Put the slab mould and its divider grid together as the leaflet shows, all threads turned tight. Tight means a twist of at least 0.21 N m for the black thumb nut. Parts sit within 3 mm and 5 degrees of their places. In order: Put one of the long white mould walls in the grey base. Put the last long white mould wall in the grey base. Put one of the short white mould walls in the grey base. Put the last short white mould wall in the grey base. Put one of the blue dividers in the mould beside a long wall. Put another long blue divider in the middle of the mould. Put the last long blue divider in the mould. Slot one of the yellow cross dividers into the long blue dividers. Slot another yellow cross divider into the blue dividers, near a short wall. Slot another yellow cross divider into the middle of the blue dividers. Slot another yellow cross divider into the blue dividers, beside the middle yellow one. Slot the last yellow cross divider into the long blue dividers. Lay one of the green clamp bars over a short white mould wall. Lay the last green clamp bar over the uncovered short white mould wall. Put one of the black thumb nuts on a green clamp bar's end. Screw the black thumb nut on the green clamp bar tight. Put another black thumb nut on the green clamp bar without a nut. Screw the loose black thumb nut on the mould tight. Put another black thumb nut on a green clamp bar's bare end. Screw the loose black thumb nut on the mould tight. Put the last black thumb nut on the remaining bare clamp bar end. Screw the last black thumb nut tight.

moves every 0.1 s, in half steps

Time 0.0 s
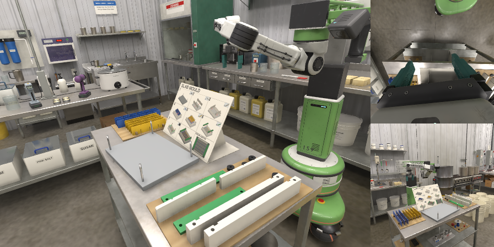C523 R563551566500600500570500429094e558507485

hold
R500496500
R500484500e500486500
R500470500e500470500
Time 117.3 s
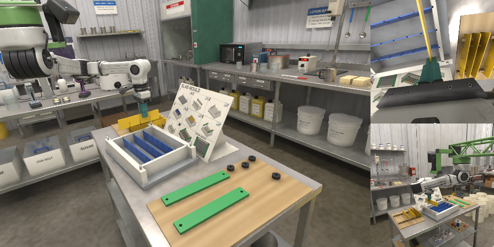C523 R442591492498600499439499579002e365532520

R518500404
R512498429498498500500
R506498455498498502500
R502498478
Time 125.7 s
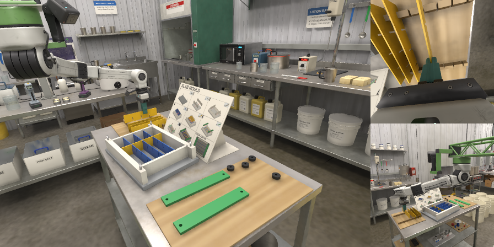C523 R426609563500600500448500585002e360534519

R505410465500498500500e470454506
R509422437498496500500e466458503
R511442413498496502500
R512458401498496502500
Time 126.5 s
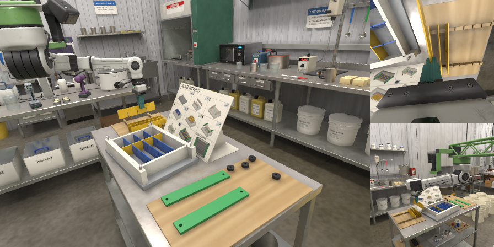C523 R431591530499600500443499582002e350524519

R517500388498496500500e514510501
R517502390498494502500e522508504
R515500390498494502500e530512503
R515500390498496500500e536512503
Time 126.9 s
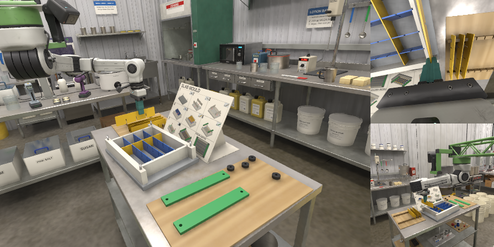C523 R435591503498600500439499579002e354526520

R513498397498496500500
R512500407498496502500
R510500431498496500500
R506500457498498500500
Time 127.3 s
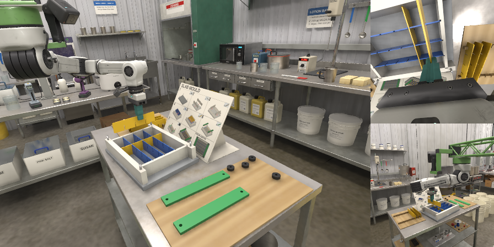C523 R437591486498600499437500578002e363528520

R502498480
hold
hold
hold
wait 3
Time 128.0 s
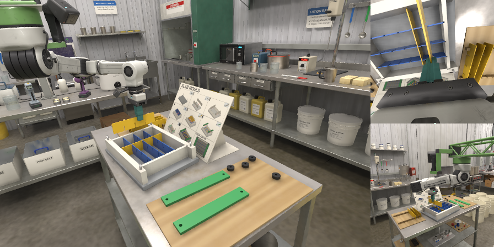C523 R438591485498600498437500578002e364529520

R500518500
R500538500502500498500
R500548500e496522494
R502546500502500496500e498518494
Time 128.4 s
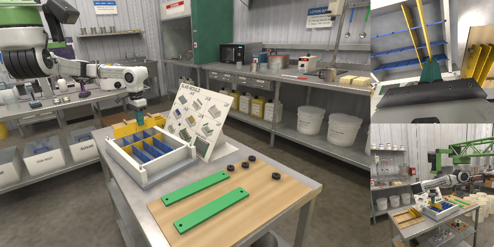C523 R438599485499600499437500578002e363532519

R502536500502500498500
R500526500
R500528500
R500538500
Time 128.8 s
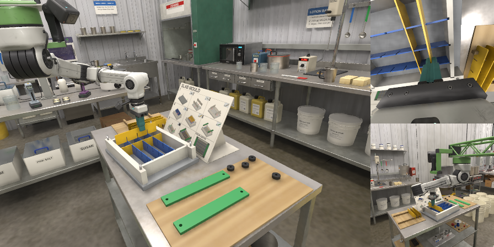C523 R438606485500600500437500578002e363536519

R500548500
R498550500
R498542498
R500528500
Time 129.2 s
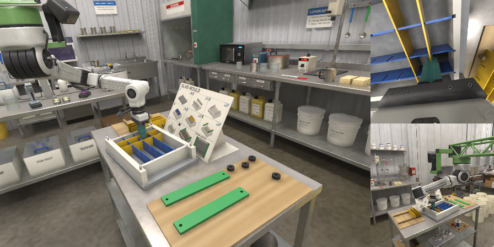C523 R438616485500600500437500578002e363542517

R500514500
hold
hold
R500502500500500500516
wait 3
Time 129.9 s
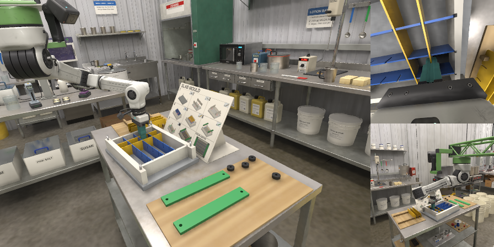C523 R438617485500600500437500578002e363543516

hold
hold
hold
hold
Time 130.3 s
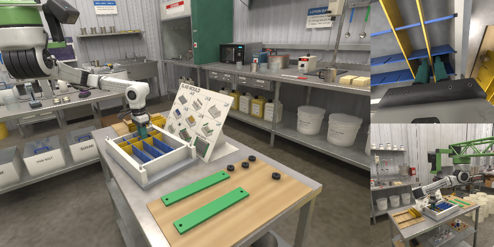C523 R438617485500600500437500578018e363543516

hold
hold
R500478500
R498458504500500500503
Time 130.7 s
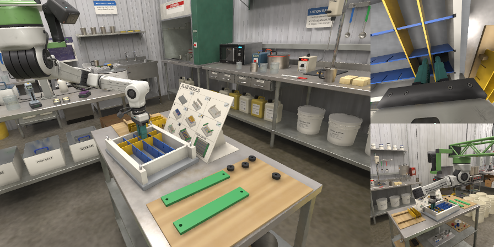C523 R438614485500600500437500578018e363542517

R488448527e481460512
R478450554500502500500
R475466580500504500500
R478486596500506500500
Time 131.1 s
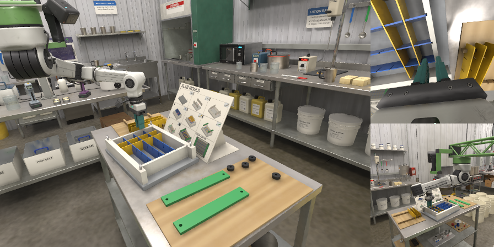C523 R434606498500600500439500579021e356534518

R487498607500508500500
R495500609500508500500e484482501
R503500608500506500500e500484504
R509498608502506500500e510486505
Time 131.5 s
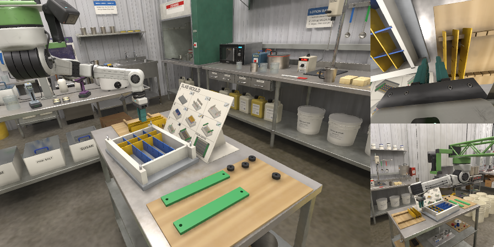C523 R433606521500600499443500582021e352530518

R511500607502506500500
R511500605500506500500
R508504600500506500500
R505506588
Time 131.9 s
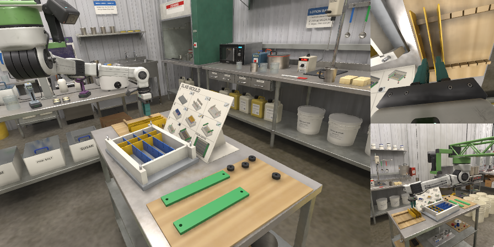C523 R435606543500600499447501585021e357530519

R501512564502504500500
R501514538
R501510516
hold
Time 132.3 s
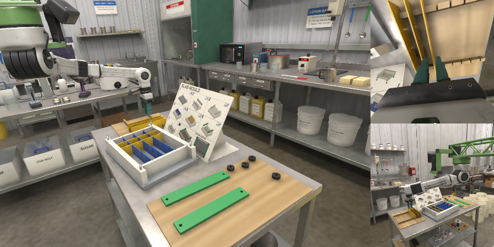C523 R435608550500600500448500585021e361532519

hold
hold
hold
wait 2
R498514500e502500500
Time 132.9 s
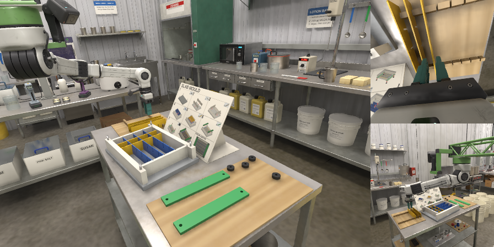C523 R435608550500600500448500585021e361532519

R498530500
R500544500
R500550498
R498540498
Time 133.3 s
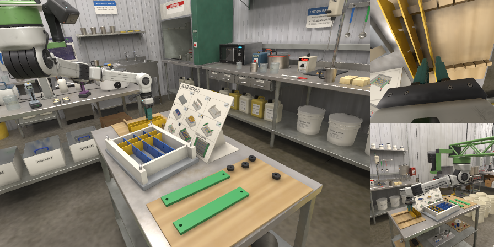C523 R435617550499600500448500585021e362536519

R498526500
R500512502
hold
hold
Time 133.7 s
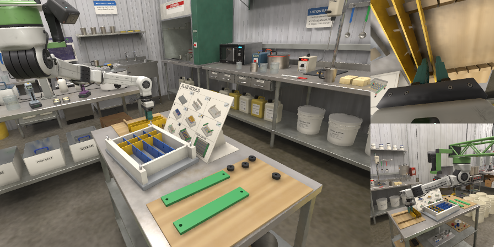C523 R435620550500600500448500585021e363538518

R500498498500500498479
hold
R500500500500500500500
R500500500
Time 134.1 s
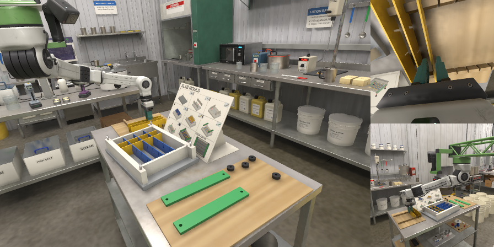C523 R435620550500600500448500585018e362538518

hold
hold
hold
hold
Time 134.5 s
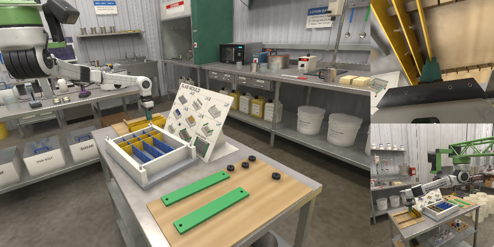C523 R435620550500600500448500585002e362538518

R500480500
R500458500
R500430500e487460509
R501414494e485448511
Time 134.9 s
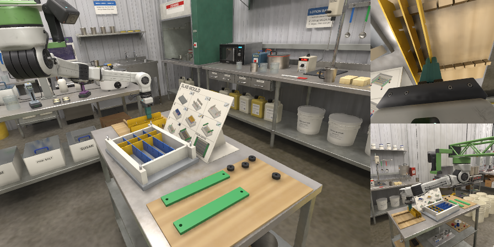C523 R435612550500600500448500585002e361534519

R506412471500498500500e483448509
R511422445e487454507
R516438422498496502500
R519456410498496502500e496494500
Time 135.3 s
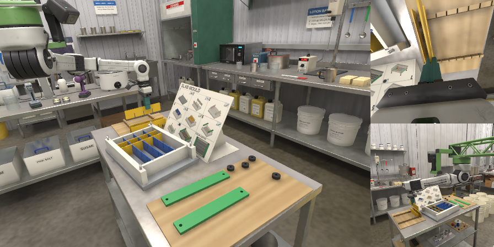C523 R437596540500600500446500584002e358524521

R520472402498496500500e504506500
R522482398498496500500e512502501
R521490396498496502500
R521496396498496502500
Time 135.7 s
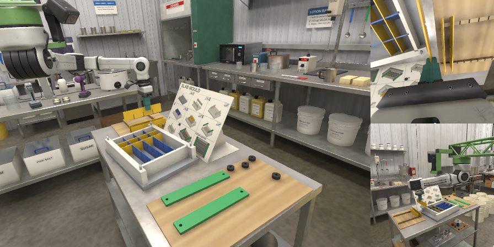C523 R441591519499600500444500583002e360524521

R521498396498496500500
R522498398498496500500e540508501
R522500398498494502500e550508500
R521500396e554510500
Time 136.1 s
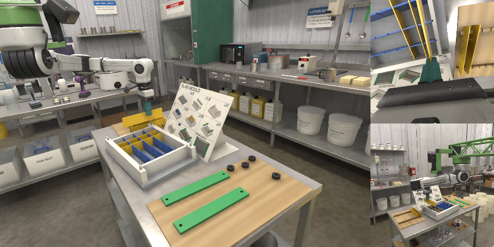C523 R446591497499600499441500580002e368526521

R521500396500496500500e560510497
R522500398500496500500
R520498404498496500500
R519498414498496500500
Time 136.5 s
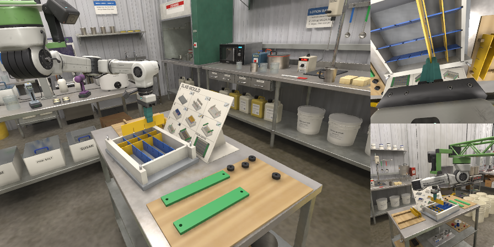C523 R451591476498600499438500579002e381529520

R513500439
R509500461
R502498482
hold
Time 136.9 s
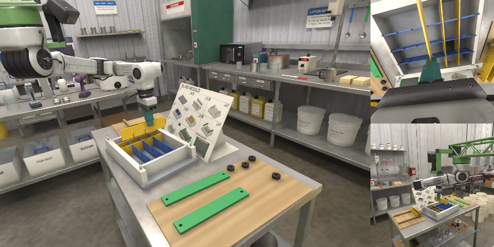C523 R453591466498600499437500578002e389531518

hold
R500500500
R500500500500498500500
hold
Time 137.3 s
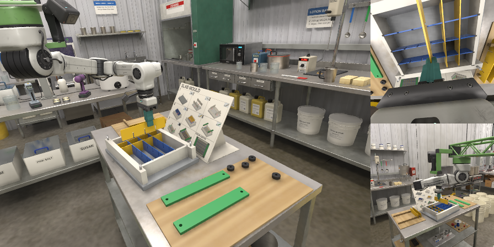C523 R453591466498600498437500578002e389531518

hold
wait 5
R500518500e502504498
R502538500502500498500e502512496
R502548500
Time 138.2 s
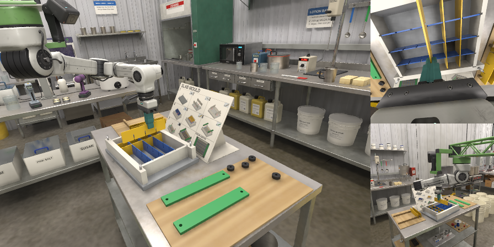C523 R453595466499600499437500578002e389533518

R500546500502500498500
R500536500
R500526500
R500528500
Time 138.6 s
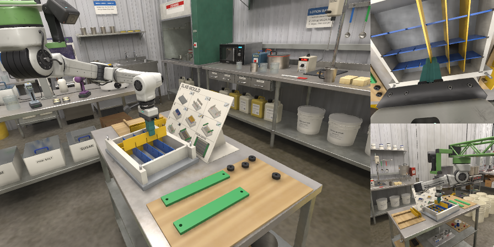C523 R453603466500600500437500578002e388537517

R500538500
R500548500
R500550500
R500542500e500516494
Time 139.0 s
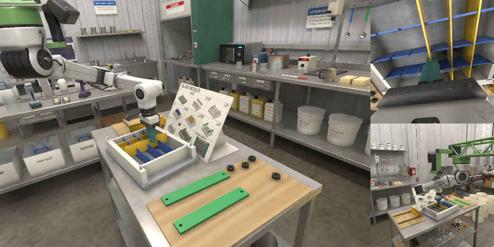C523 R453613466500600500437500578002e387543515

R500528500
R498512500
R500504500
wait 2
R500502500500500500516
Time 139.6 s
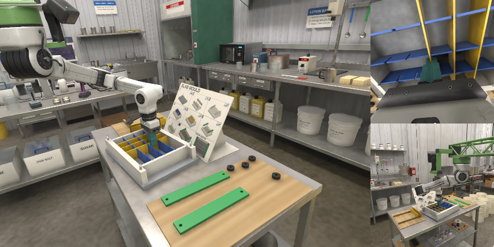C523 R453617466500600500437500578002e387544514

hold
hold
hold
hold
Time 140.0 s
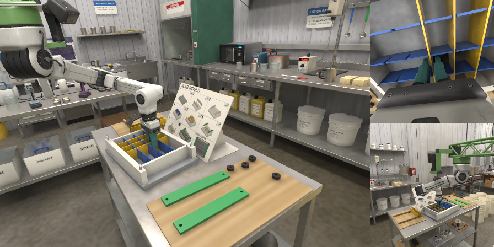C523 R453617466500600500437500578017e387544514

hold
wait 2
R500478500
R499456506500500500503
R497448534500502500500
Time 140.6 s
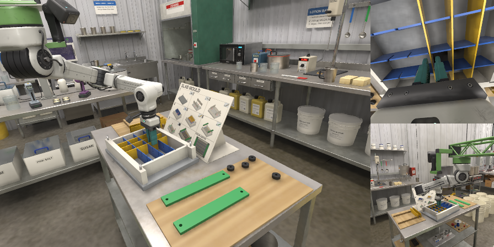C523 R453613467500600500437500577018e387542515

R495456567500504500500
R500472594500504500500e457464518
R505490606500506500500e459472513
R507498612500506500500e467478509
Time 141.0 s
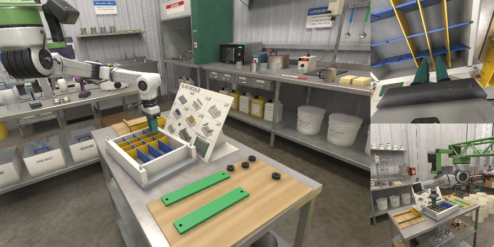C523 R453606485500600500439500580021e379535519

R509498612500506500500e474484506
R509498612e482484505
R507500610500504500500
R499500610502506500500
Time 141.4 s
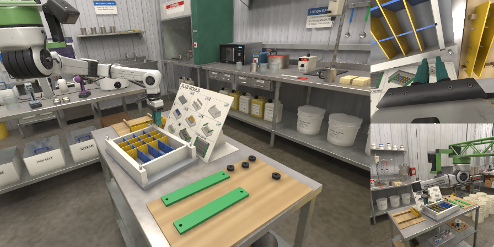C523 R455606508500600499442500582021e375532520

R487500611502506500500
R473500607500506500500e474492502
R460500602e468490503
R449502591502504498500e460494501
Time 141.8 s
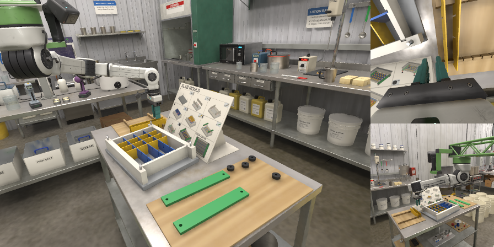C523 R450606531499600499446500584021e370530520

R442504575502504498500e456498500
R452506550502504500500
R468510529
hold
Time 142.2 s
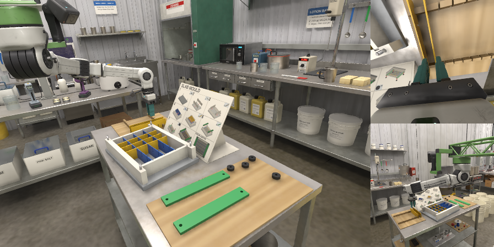C523 R440608543500600500448500585021e363531520

R494502502
hold
hold
hold
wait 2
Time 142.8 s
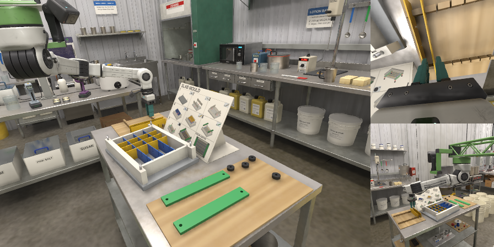C523 R439608543500600500448500585021e362531520

R500514500
R500530500
R498544500
R498548500
